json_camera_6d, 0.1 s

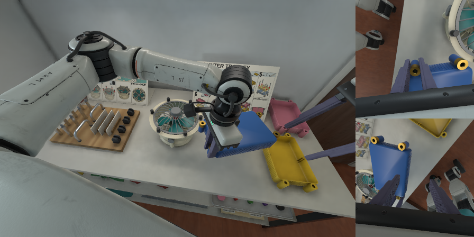R 316 54 346, -30 51 80, 21 86 -47, 75. L 108 108 459, -1 67 74, -20 -73 65, 22. Base. Head 23 48. Camera 600, 0 -67 -74
{"right": {"position": [0.316, 0.054, 0.346], "rotation": [0.930, -0.033, 0.367, 0.215, 0.858, -0.467], "gripper": 0.075}, "left": {"position": [0.108, 0.108, 0.459], "rotation": [-0.979, 0.144, -0.143, -0.203, -0.728, 0.654], "gripper": 0.022}, "base": [0.000, 0.000, 0.000], "head": [0.401, 0.837]}

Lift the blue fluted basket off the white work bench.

{"right": {"position": [0.279, 0.054, 0.372], "rotation": [0.780, -0.146, 0.609, 0.294, 0.944, -0.150], "gripper": 0.075}, "left": {"position": [0.100, 0.097, 0.440], "rotation": [-0.906, 0.313, -0.284, -0.422, -0.673, 0.607], "gripper": 0.000}, "base": [0.000, 0.000, 0.000], "head": [0.400, 0.837]}
